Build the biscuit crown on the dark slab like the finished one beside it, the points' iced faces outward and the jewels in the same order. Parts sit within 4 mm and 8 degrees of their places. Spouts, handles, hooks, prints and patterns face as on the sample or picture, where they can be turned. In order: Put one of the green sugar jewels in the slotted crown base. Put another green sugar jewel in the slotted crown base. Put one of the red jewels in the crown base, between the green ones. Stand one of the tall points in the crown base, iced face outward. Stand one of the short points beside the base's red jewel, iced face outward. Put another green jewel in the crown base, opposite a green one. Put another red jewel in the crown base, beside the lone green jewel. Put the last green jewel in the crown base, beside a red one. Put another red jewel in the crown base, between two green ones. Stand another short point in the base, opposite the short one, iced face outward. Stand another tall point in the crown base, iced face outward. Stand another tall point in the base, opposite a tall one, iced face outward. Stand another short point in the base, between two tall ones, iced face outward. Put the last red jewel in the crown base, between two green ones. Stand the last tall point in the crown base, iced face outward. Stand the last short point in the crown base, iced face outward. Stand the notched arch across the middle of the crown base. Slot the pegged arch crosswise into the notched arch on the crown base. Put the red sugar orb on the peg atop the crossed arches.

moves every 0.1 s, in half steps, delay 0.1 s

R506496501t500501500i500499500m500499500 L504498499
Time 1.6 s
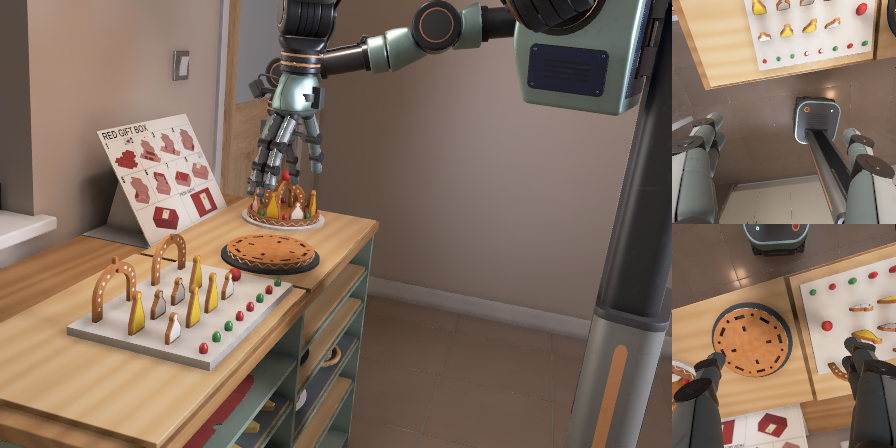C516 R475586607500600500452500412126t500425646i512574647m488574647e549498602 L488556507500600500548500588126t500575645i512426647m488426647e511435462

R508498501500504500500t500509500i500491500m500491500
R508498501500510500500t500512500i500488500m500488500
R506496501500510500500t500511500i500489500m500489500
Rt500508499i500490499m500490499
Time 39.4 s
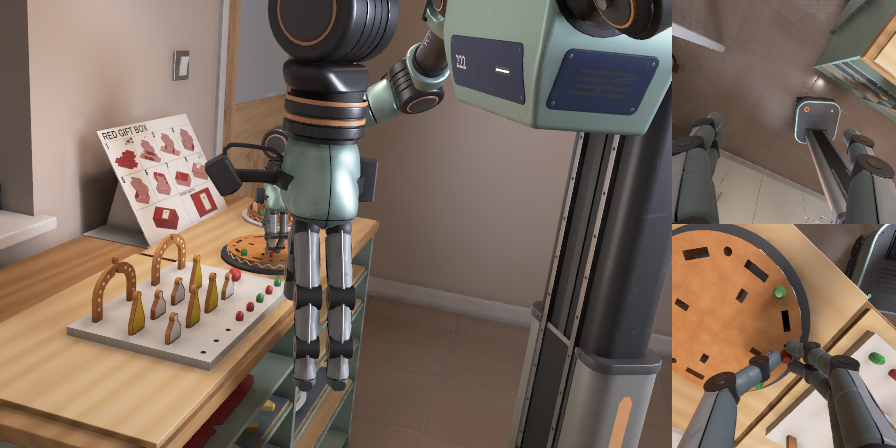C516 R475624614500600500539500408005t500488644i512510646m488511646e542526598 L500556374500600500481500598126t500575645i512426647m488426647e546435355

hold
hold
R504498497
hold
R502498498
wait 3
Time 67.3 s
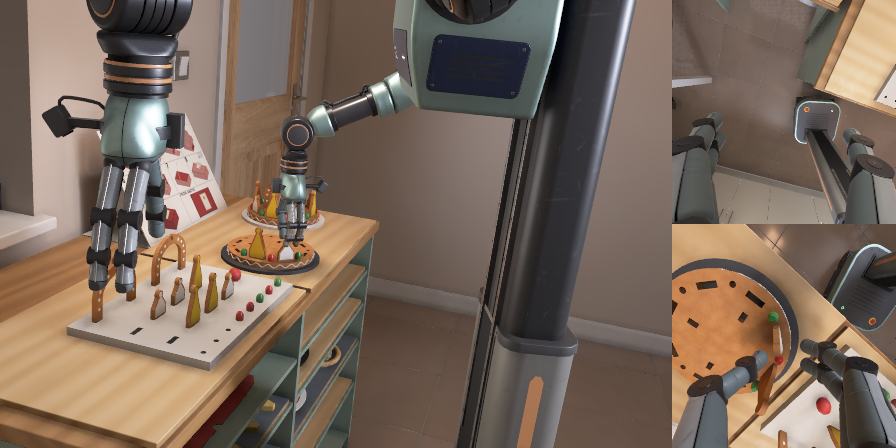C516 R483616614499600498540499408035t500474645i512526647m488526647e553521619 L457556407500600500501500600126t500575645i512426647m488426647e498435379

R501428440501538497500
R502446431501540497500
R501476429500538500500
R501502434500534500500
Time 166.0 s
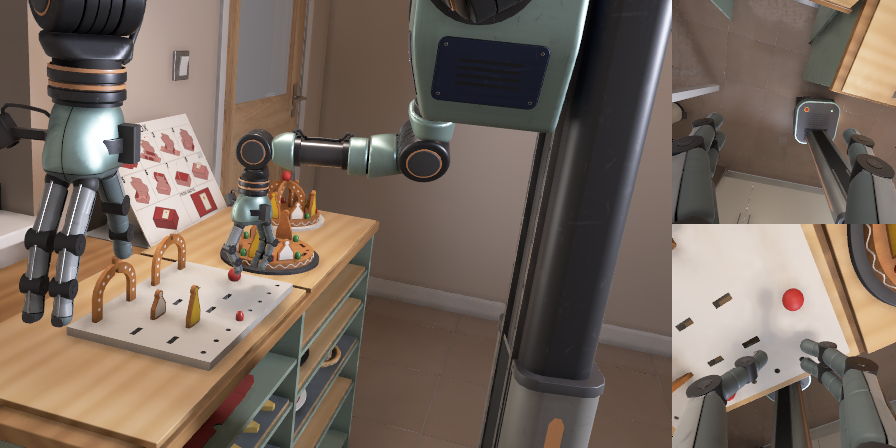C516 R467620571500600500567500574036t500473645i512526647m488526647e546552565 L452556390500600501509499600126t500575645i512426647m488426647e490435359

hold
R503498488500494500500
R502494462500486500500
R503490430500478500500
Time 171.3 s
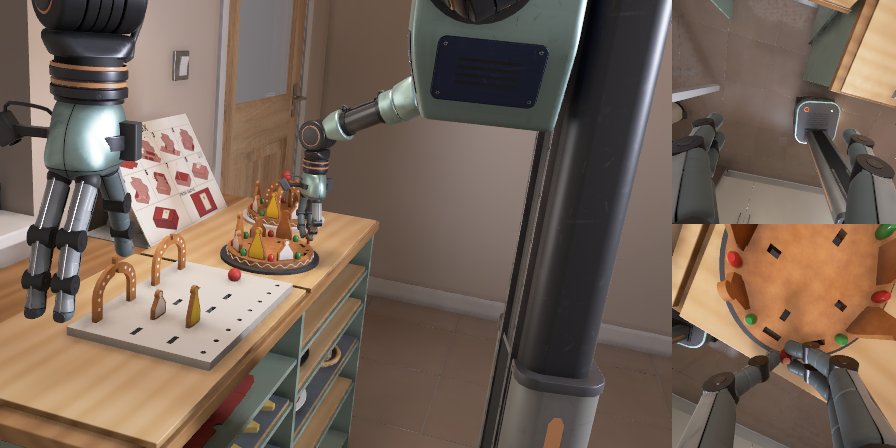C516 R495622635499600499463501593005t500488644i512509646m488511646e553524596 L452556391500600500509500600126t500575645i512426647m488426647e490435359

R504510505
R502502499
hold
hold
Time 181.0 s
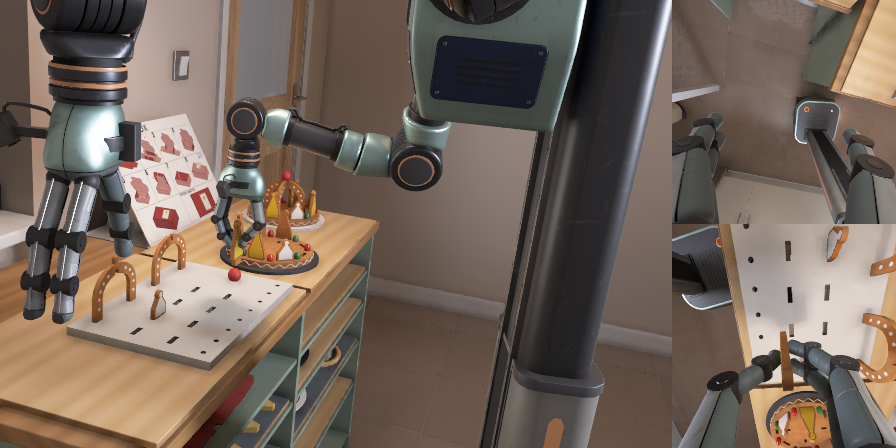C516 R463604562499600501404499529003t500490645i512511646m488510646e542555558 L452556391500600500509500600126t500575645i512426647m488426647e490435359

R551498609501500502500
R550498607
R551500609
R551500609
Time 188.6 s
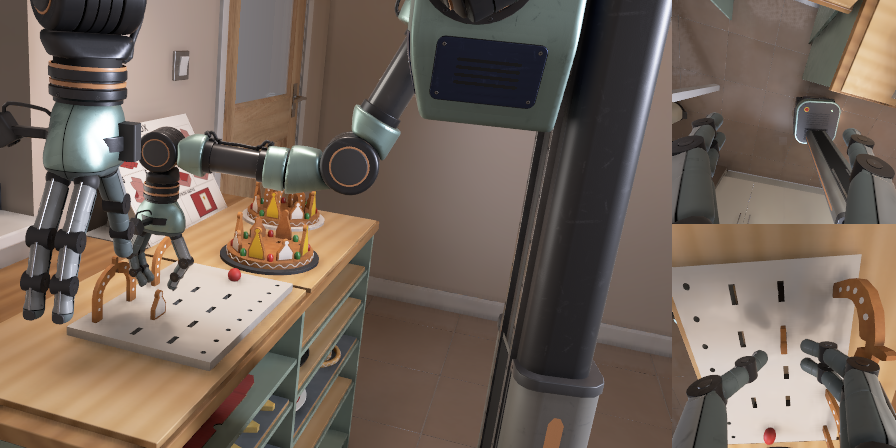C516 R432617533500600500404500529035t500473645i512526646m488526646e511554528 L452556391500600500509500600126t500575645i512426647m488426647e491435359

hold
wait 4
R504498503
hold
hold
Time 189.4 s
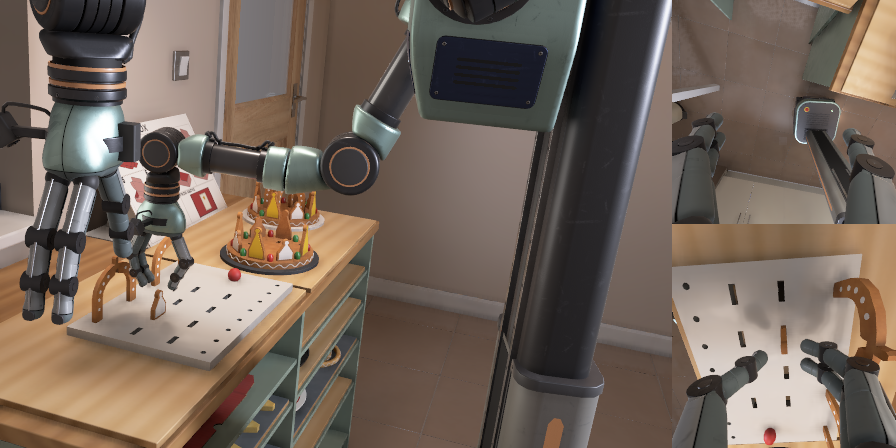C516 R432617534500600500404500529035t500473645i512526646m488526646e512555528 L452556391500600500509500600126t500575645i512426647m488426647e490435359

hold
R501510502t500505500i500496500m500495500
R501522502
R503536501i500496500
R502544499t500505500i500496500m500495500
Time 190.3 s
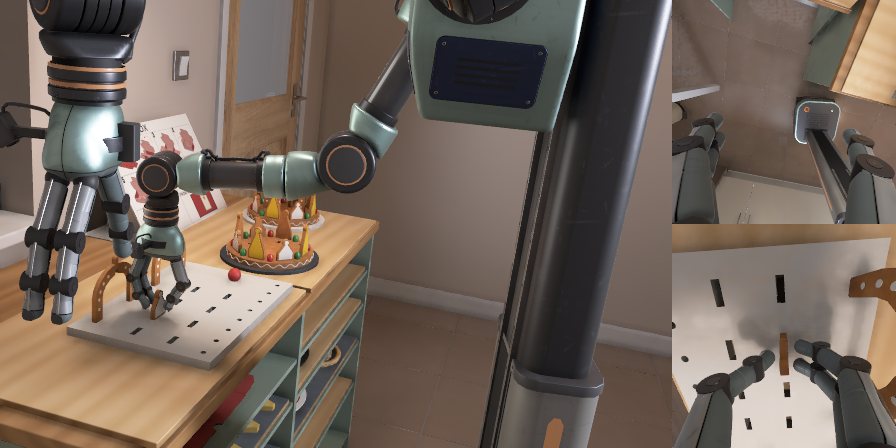C516 R432627534500600500404500529019t500482645i512519646m488517647e510554528 L451556391500600500509500600126t500575645i512426647m488426647e490435359

Rt500504500i500496500m500495500
Rt500504500i500496500m500495500
Rt500504500i500496500m500495500
Rt500504500i500496500m500495500
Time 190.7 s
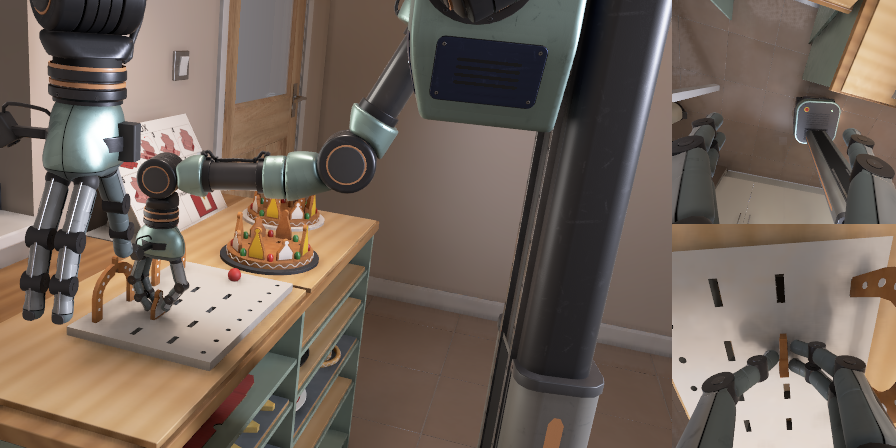C516 R432628533500600500404500529009t500486645i512514646m488512647e510554528 L452556391500600500509500600126t500575645i512426647m488426647e490435359

Rt500504500i500496500m500495500
Rt500499500i500496500m500500499
R503492501t500499500i500495500m500500499
R503480501t500505498i500498499m500495498
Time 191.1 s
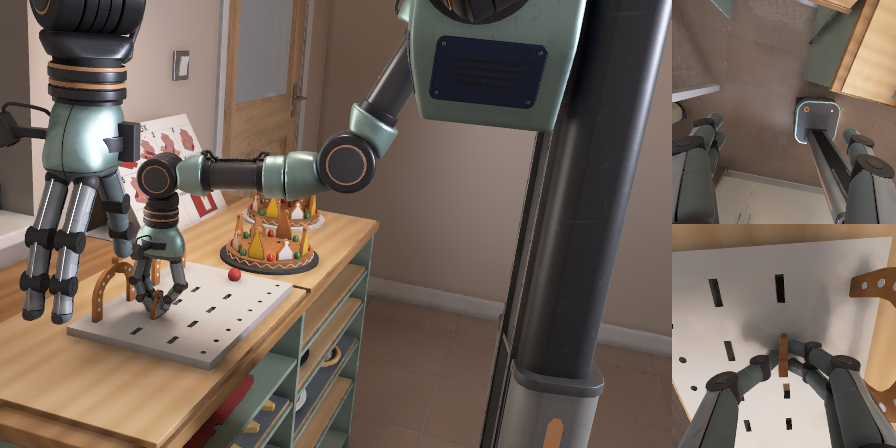C516 R432628533500600500404500529006t500487646i512511647m488510647e510554528 L452556391500600500509500600126t500575645i512426647m488426647e490435359

R503458505500498500500t500511496i500496498m500492498
R508438512t500515494i500494497m500489496
R515424528500494500500t500513494i500493496
R526418545498488501500t500512495i500491497m500489496
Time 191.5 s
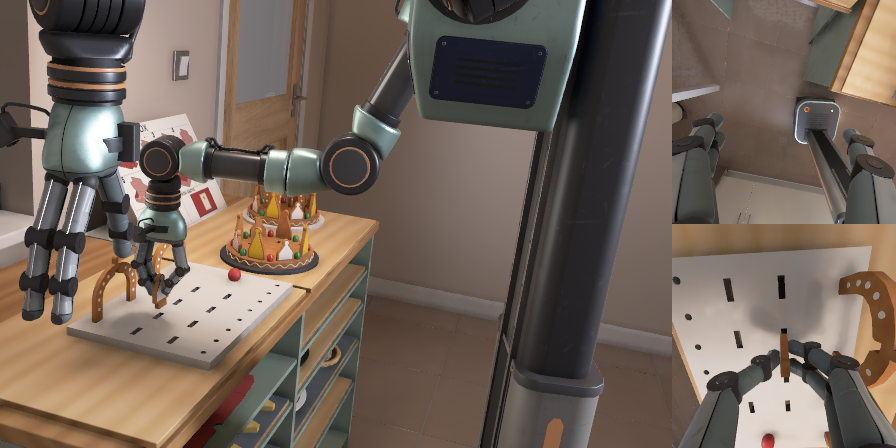C516 R433618535500600500404500528003t500490645i512511647m488509647e512555529 L451556390500600500509500600126t500575645i512426647m488426647e490435359

R537426565498484501500
R544442581500482500500t500511495i500491497
R550466594500482500500
R554480601500480500500
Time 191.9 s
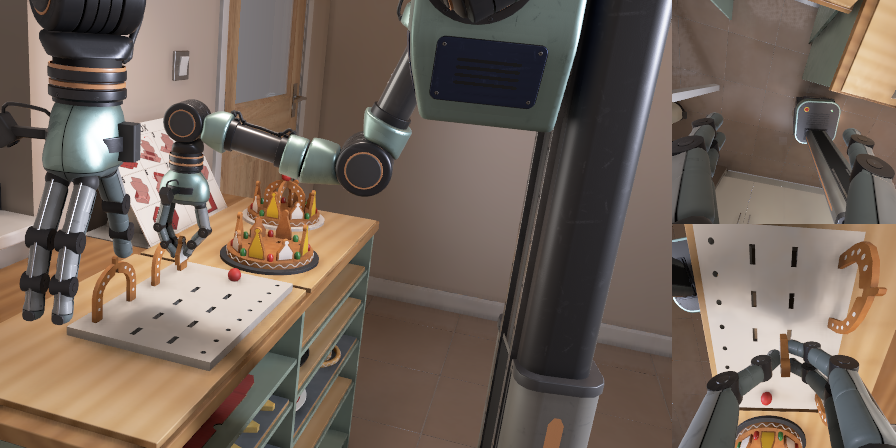C516 R440605549499600500401499517003t500490645i512510647m488509647e518556539 L452556390500600500509500600126t500575645i512426647m488426647e491435359

R556492602500480500500
R557496604500480500500
R557498604498482501500
R558496605498482501500
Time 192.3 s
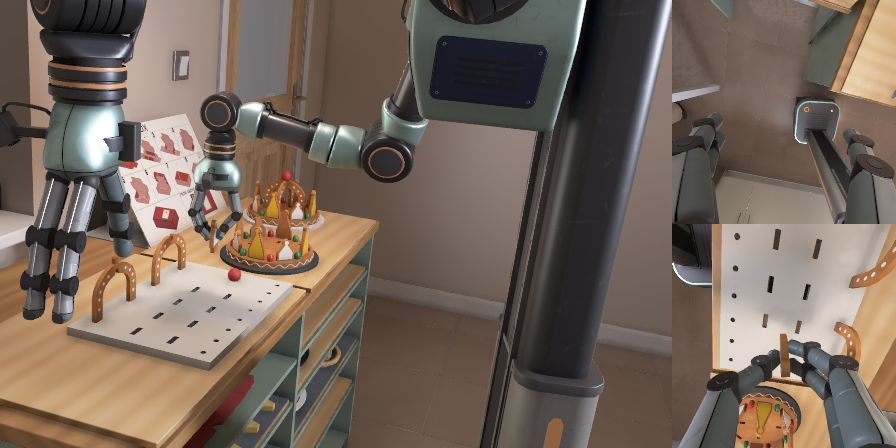C516 R451603570499600500400499503003t500490645i512510647m488509647e530553560 L452556391500600500509500600126t500575645i512426647m488426647e490435359

R559494607500480500500
R558496605500480500500
R557496604500482500500
R556496602501482502500
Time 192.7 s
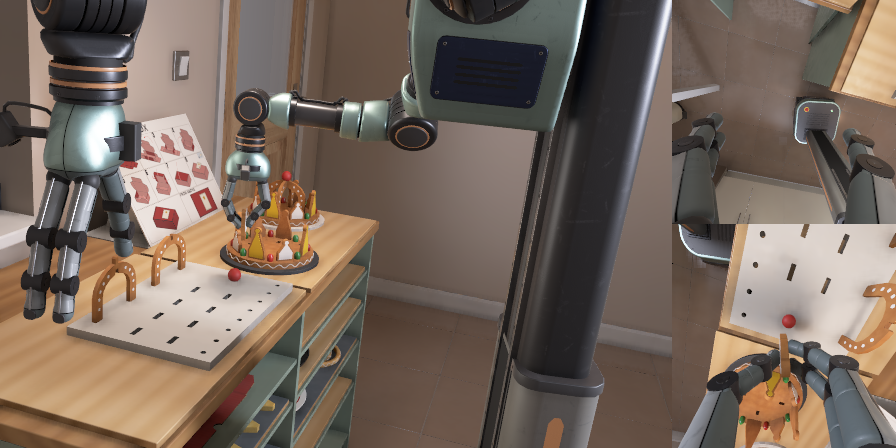C516 R463603591499600499401498489003t500490645i512510647m488509647e541541582 L452556391500600500509500600126t500575645i512426647m488426647e490435359

R557494604501480502500
R560496605501480502500
R557496604498482501500
R557496604500480500500
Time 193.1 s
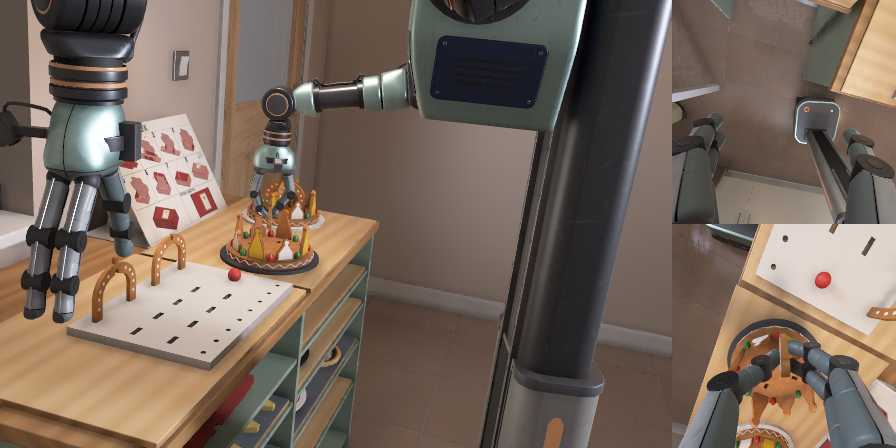C516 R474602613498600499403498476003t500490645i512510647m488509647e550524596 L452556391500600500509500600126t500575645i512426647m488426647e490435359

R555502600501480502500
R556512597501480502500
R550532589501482502500
R545552578501482502500
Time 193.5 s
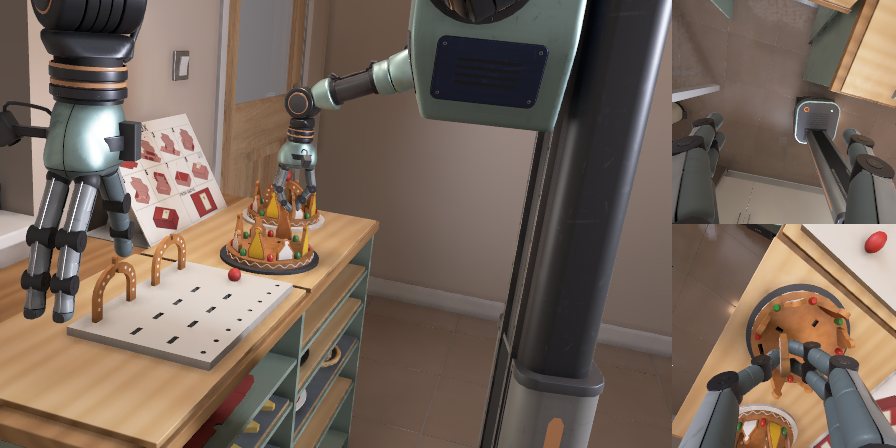C516 R485604634497600498407497463003t500490645i512510647m488509647e552512602 L452556391500600500509500600126t500575645i512426647m488426647e490435359

R535568556501486502500
R524570537502490499500
R512558516502492499500
R504538503
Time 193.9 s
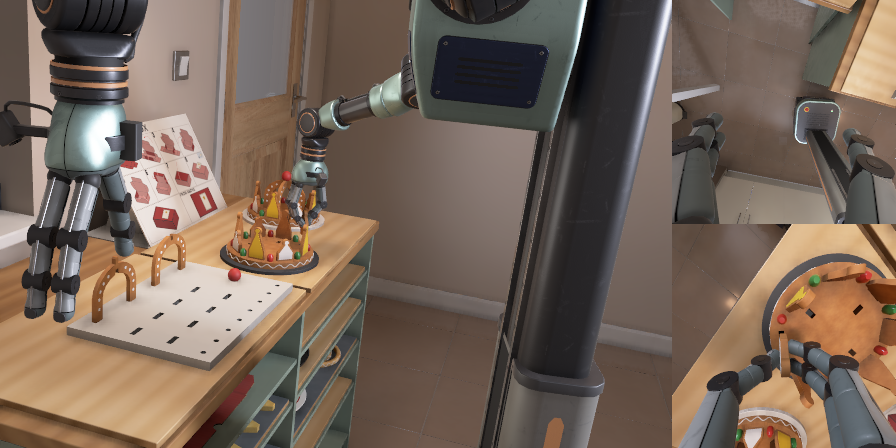C516 R491617645497600498411496455003t500490645i512510647m488509647e546523597 L452556391500600500509500600126t500575645i512426647m488426647e490435359

R501518497
R500506496
hold
hold
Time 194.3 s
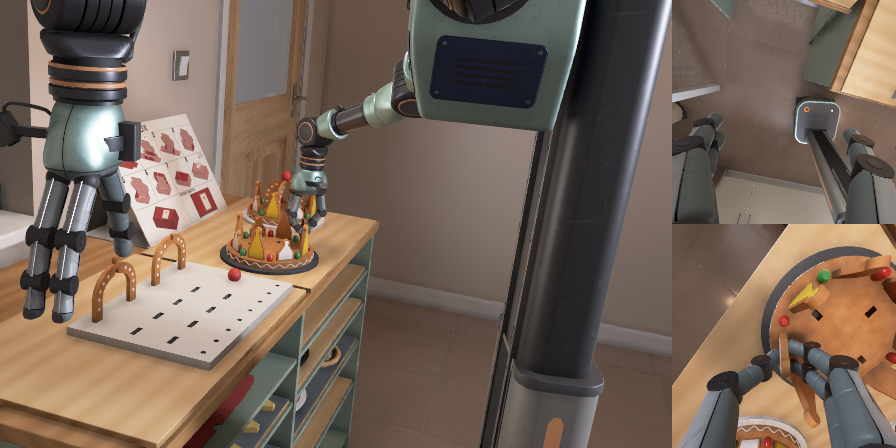C516 R491621645497600498412496453003t500490645i512510647m488509647e542527594 L452556391500600500509500600126t500575645i512426647m488426647e490435359

R502498499
hold
hold
hold
hold
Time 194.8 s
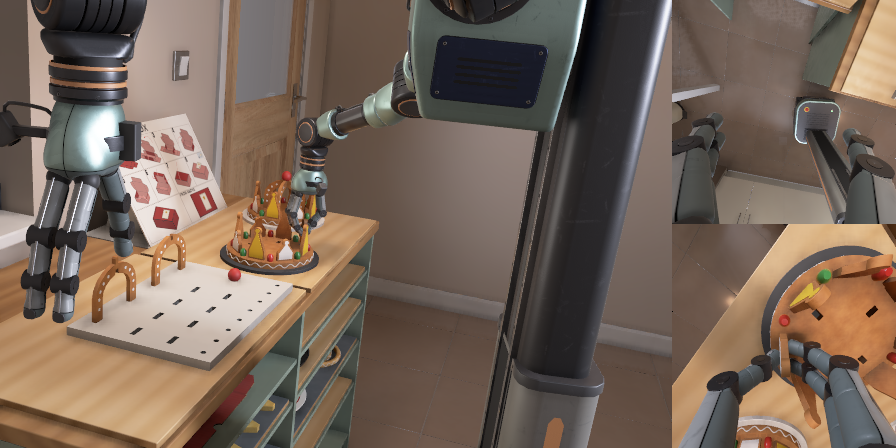C516 R491621645497600498412496453003t500490645i512510647m488509647e542527594 L452556391500600500509500600126t500575645i512426647m488426647e490435359

hold
R501496497
R502496495
hold
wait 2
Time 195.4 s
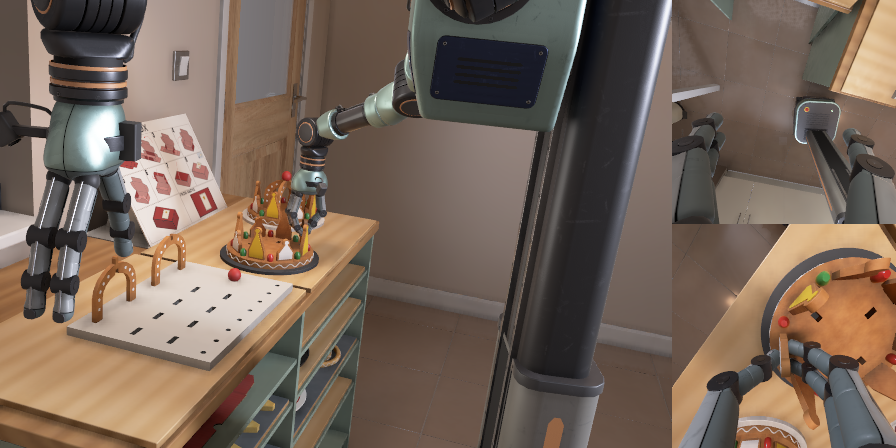C516 R491621645497600498412496453003t500490645i512510647m488509647e543527594 L452556391500600500509500600126t500575645i512426647m488426647e490435359

R500498500498498501500
R502502499499492503500
R502506499500492504500
R504508498
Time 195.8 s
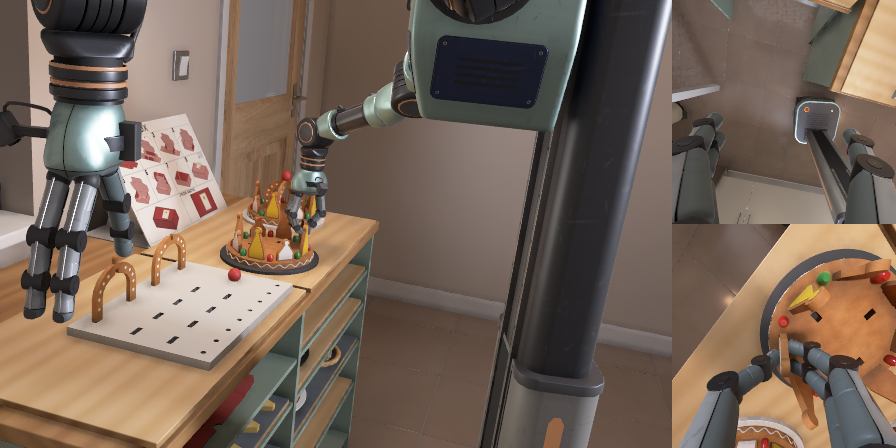C516 R491622645496600498413495450003t500490645i512510647m488509647e542527594 L452556391500600500509500600126t500575645i512426647m488426647e490435359

R504506498500498500500i500491495
R501506497
R502506499
R504508498
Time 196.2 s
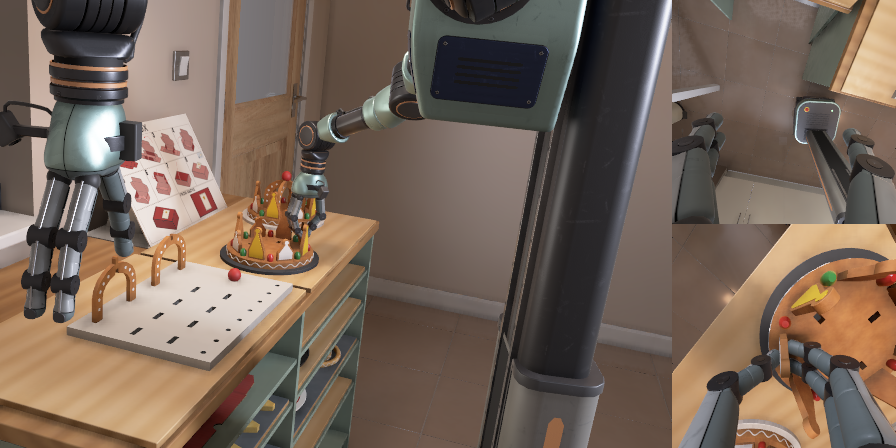C516 R491624645495600498414495449003t500490645i512510646m488509647e541528593 L452556391500600500509500600126t500575645i512426647m488426647e490435359

R504508498
R501508497
R501504497
hold
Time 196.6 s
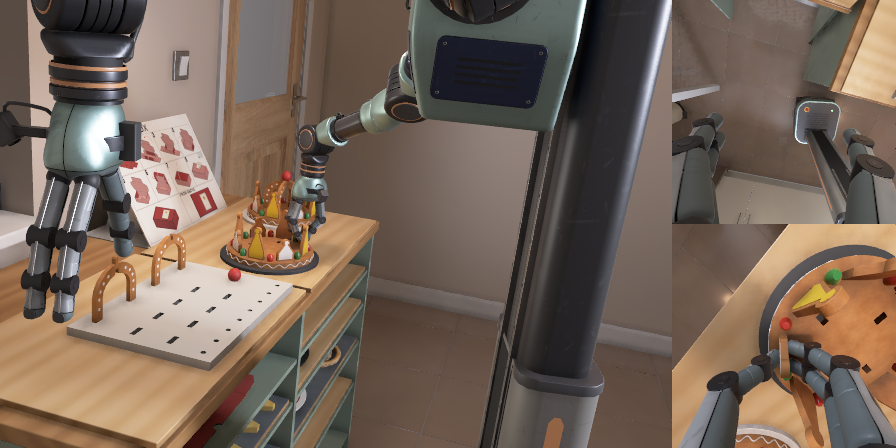C516 R491626645495600498414495449003t500490645i512510646m488509647e539530592 L452556391500600500509500600126t500575645i512426647m488426647e490435359

hold
R502500499t500506498i500496498m500495498
Rt500500499i500499500m500499500
Rt500498500i500501500m500502500
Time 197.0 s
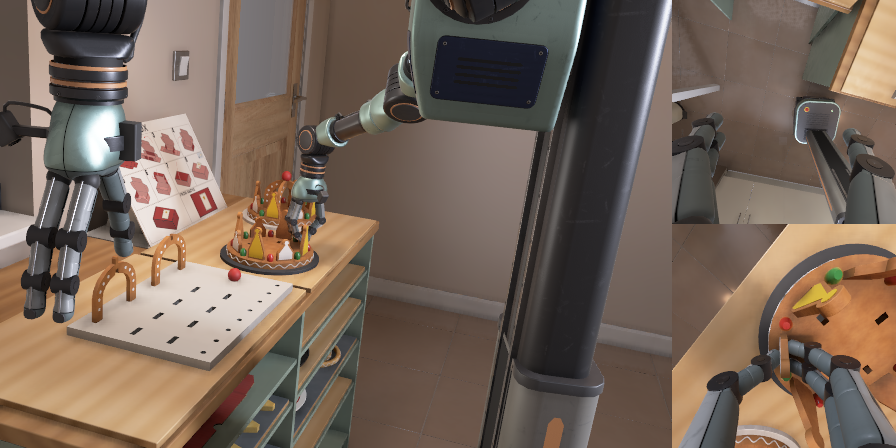C516 R491626645495600498414495449003t500490645i512511646m488509647e539530592 L452556391500600500509500600126t500575645i512426647m488426647e490435359

Rt500497500i500503500m500503500
Rt500497500i500504500m500504500
R502496499t500492500i500508500m500510500
R502488499t500486500i500514500m500515499
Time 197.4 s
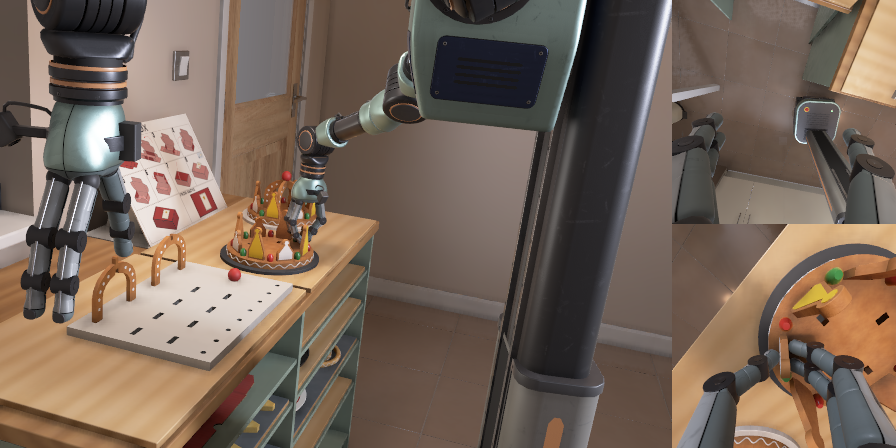C516 R491626645495600498414495449010t500486645i512514646m488512647e539530592 L452556391500600500509500600126t500575645i512426647m488426647e490435359

R502474499t500488500i500511500
R501454497500502500500
R494436492500504500500m500503500
R479430479500508500500
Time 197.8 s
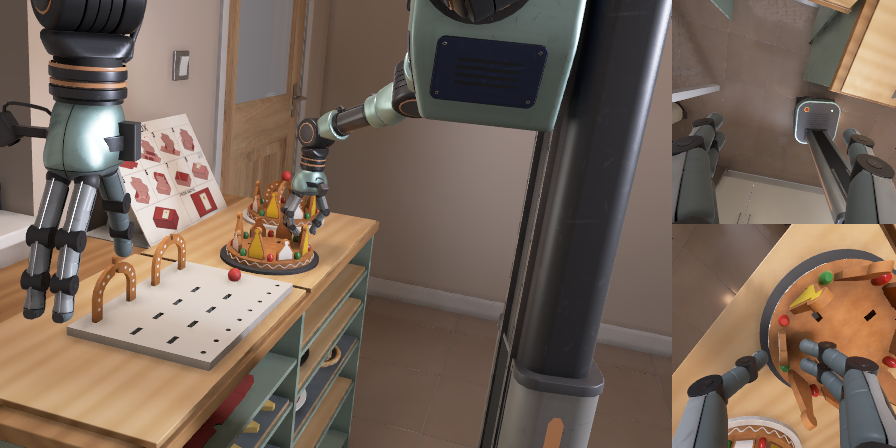C516 R491620645495600498413495450035t500473646i512525646m488526646e543527594 L452556391500600500509500600126t500575645i512426647m488426647e490435359

R462436460498516501500
R440450442497524499500
R424464427498528496500
R415478421499532498500
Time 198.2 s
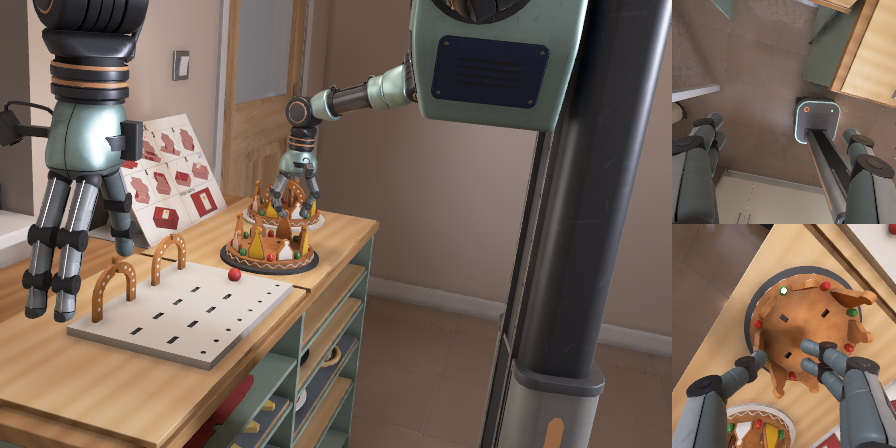C516 R481609636496600498408495461036t500473645i512526646m488526647e548520598 L452556391500600500509500600126t500575645i512426647m488426647e490435359

R413484422499532498500
R415486421499532498500
R415486421501532497500
R414488419501534497500
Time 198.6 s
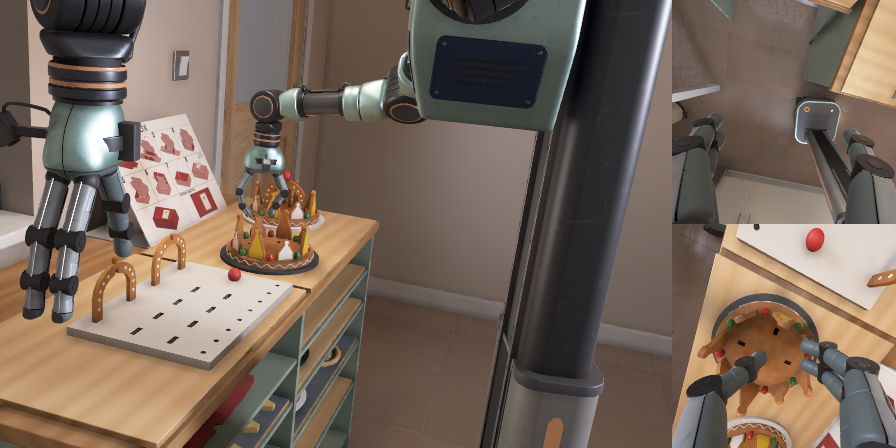C516 R463606620497600498402497483036t500473645i512526646m488526647e539530592 L451556391500600500509500600126t500575645i512426647m488426647e490435359

R415488421501534497500
R414490419499532498500
R415490421499532498500
R418496423501532497500
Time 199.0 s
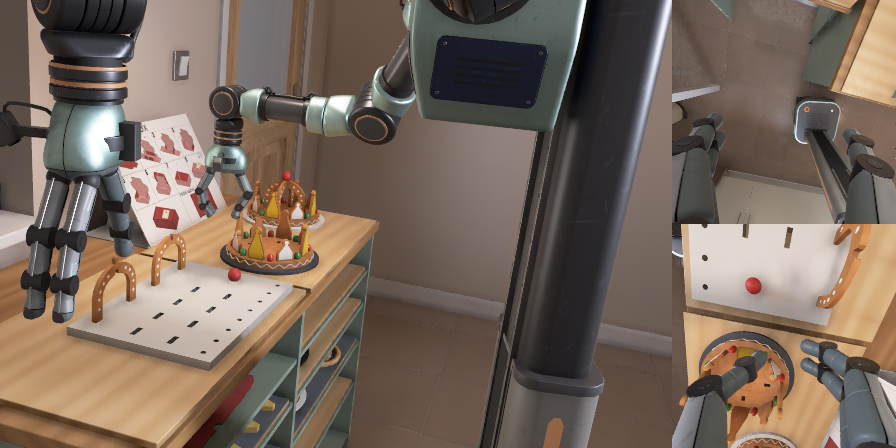C516 R445604604499600499400499506036t500473645i512526646m488526647e523539580 L452556391500600500509500600126t500575645i512426647m488426647e490435359

R421500424502530499500
R436508437502524499500
R453512456502518499500
R475512474500510500500
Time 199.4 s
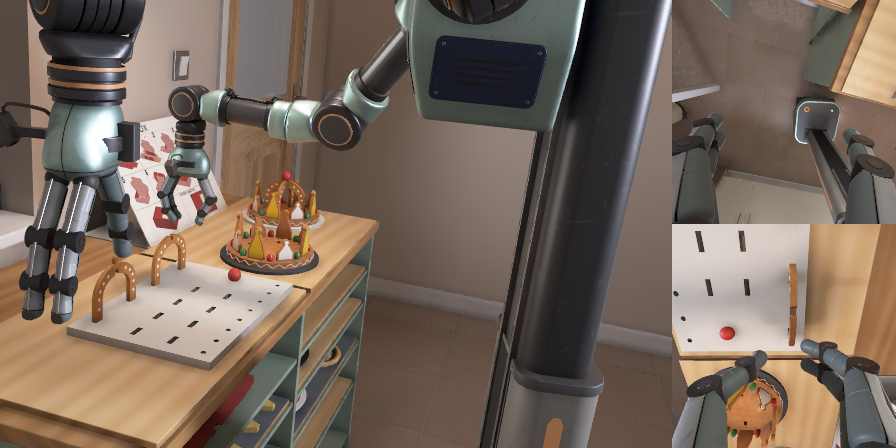C516 R430605590500600500403500526036t500473645i512526646m488526647e507542567 L451556391500600500509500600126t500575645i512426647m488426647e490435359

R491508491501504502500
hold
hold
hold
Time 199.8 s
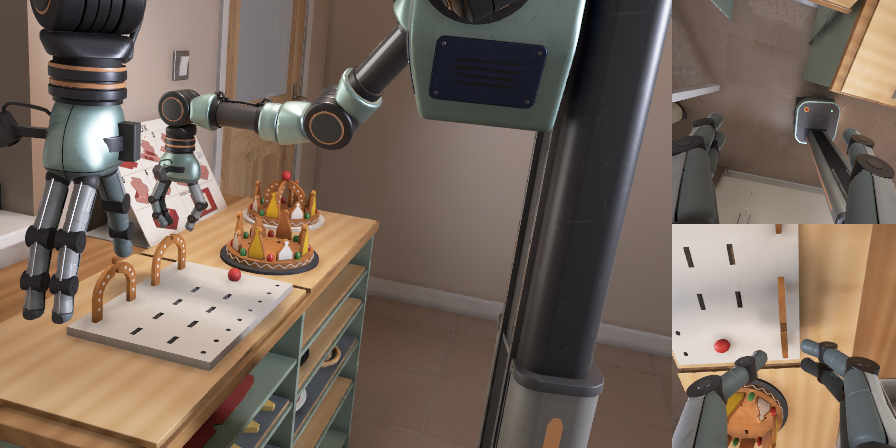C516 R427606588500600500404500529036t500473645i512526646m488526647e503541563 L452556391500600500509500600126t500575645i512426647m488426647e491435359

hold
hold
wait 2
R504500503
hold
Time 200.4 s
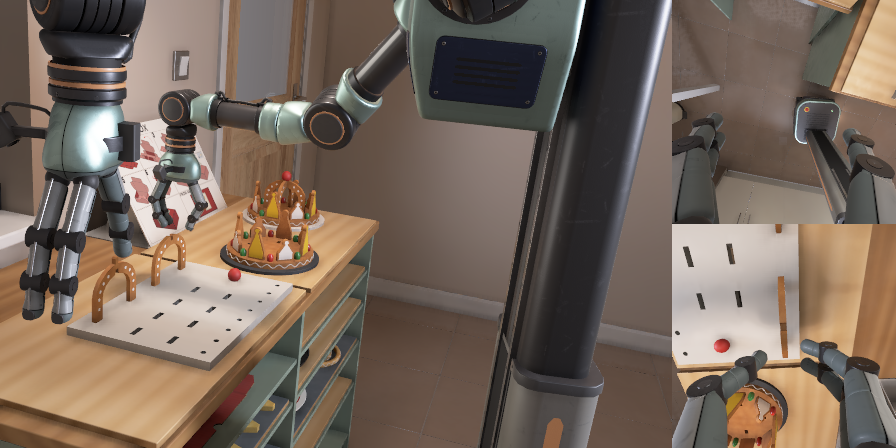C516 R427606588500600500404500529036t500473645i512526646m488526647e503541563 L451556391500600500509500600126t500575645i512426647m488426647e491435359

hold
hold
R502508499t500505500i500496500m500495500
R502518499
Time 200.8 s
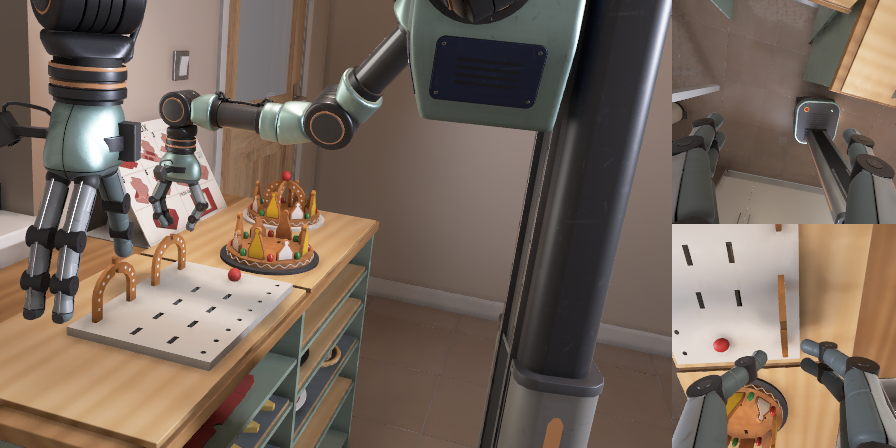C516 R427607588500600500404500529036t500473645i512526646m488526647e503541563 L452556391500600500509500600126t500575645i512426647m488426647e491435359

R502530499t500505500m500495500
R502534499t500505500i500496500m500495500
R502528499t500505500i500496500m500495500
R502516499t500505500i500496500m500495500
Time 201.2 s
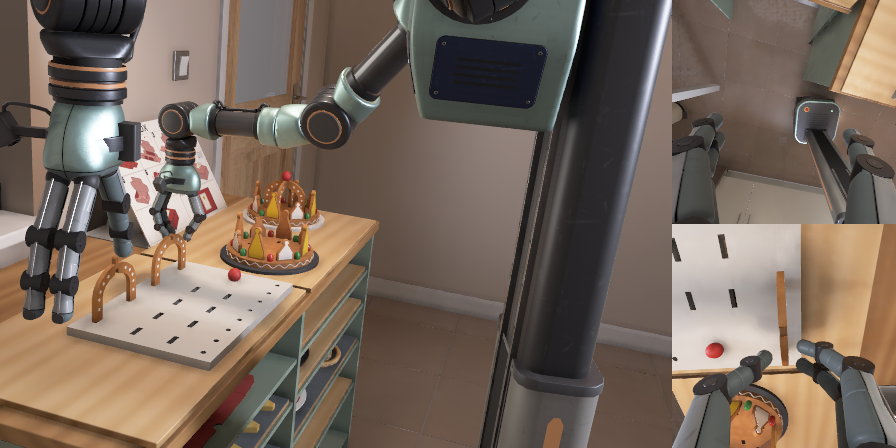C516 R427613588500600500404500529024t500479645i512521646m488520647e502541562 L452556391500600500509500600126t500575645i512426647m488426647e491435359

R502506499t500505500i500496500m500495500
Rt500505500i500496500m500495500
Rt500505500i500496500m500495500
Rt500505500i500496500m500495500
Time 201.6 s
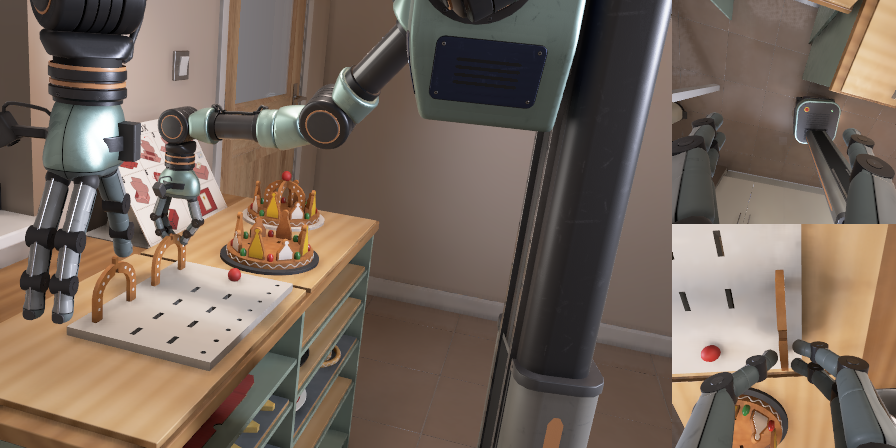C516 R427615588500600500404500529013t500485645i512517646m488514647e501541562 L452556391500600500509500600126t500575645i512426647m488426647e491435359

Rt500505500i500496500m500495500
Rt500505500i500496500m500495500
Rt500500499i500496501m500499500
Rt500499499i500496500m500500499
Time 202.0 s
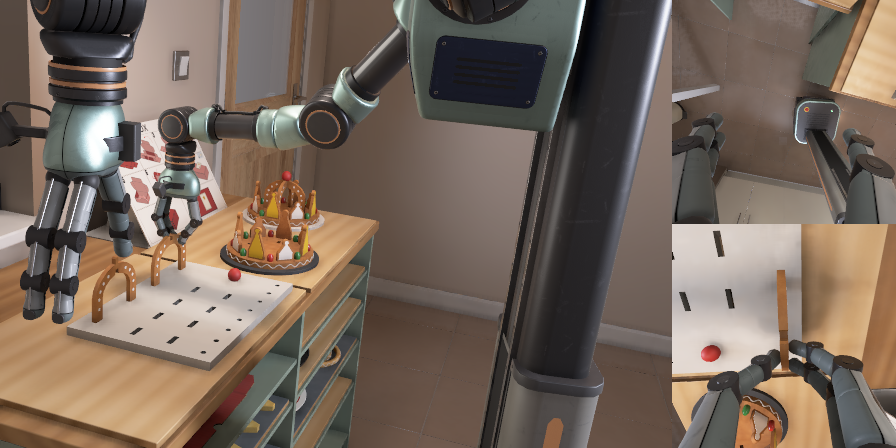C516 R427615588500600500404500529005t500489646i512512646m488511648e501541562 L452556391500600500509500600126t500575645i512426647m488426647e491435359

R503490501i500495500
R503480501t500505499i500498499m500496499
R503458501500498500500t500511496i500495497m500491497
R506440504500494500500t500516494i500492496m500488496
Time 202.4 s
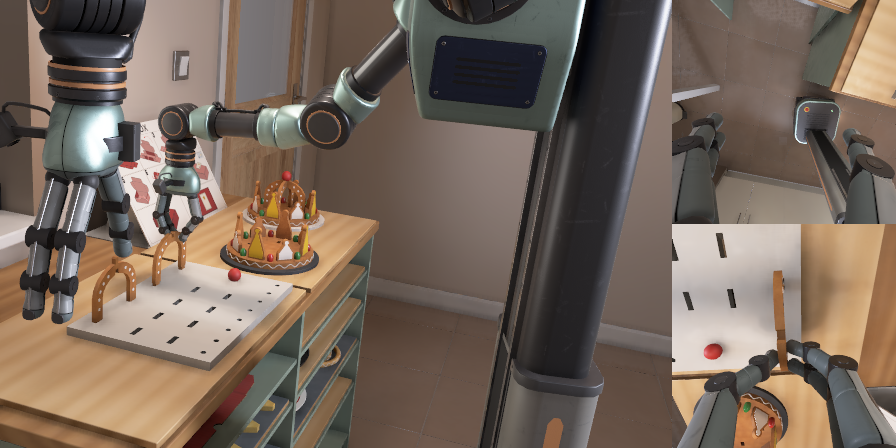C516 R427613588500600500404500529005t500488646i512510647m488511647e502541562 L451556391500600500509500600126t500575645i512426647m488426647e491435359

R510426513498486501500t500516493i500489495m500487495
R518424520498476501500
R523426525500468500500t500514493
R524430528499462498500
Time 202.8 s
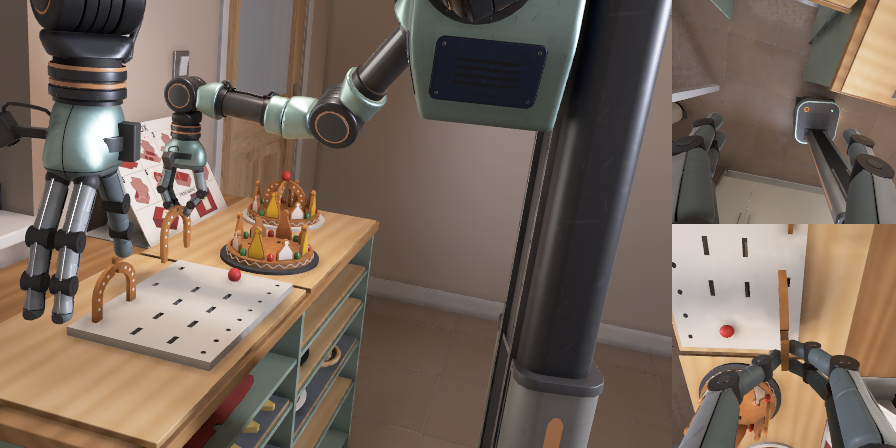C516 R430598591499600500401499517002t500490645i512511646m488510647e506541567 L452556391500600500509500600126t500575645i512426647m488426647e491435359

R528436531497460499500
R530440537498460501500
R535456541498460501500
R540468548500460500500
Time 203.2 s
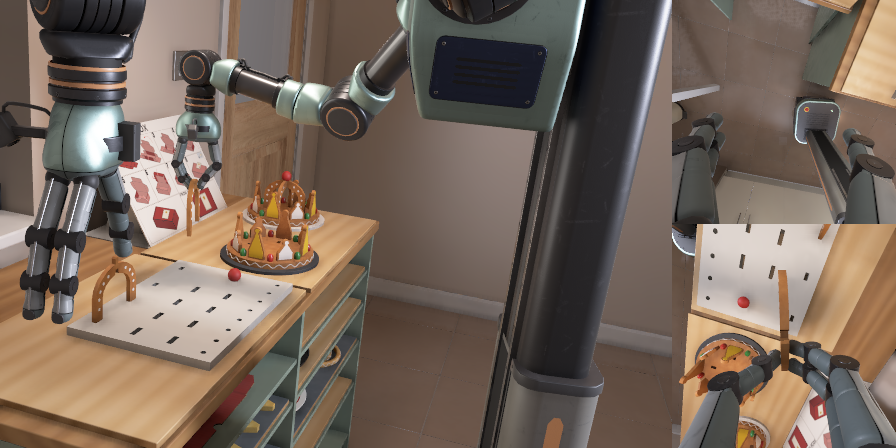C516 R435586598499600499401499489002t500490645i512511646m488510647e511538575 L451556391500600500509500600126t500575645i512426647m488426647e490435359

R545482554500460500500
R548488559498458501500
R549494559498460501500
R550494560498460501500
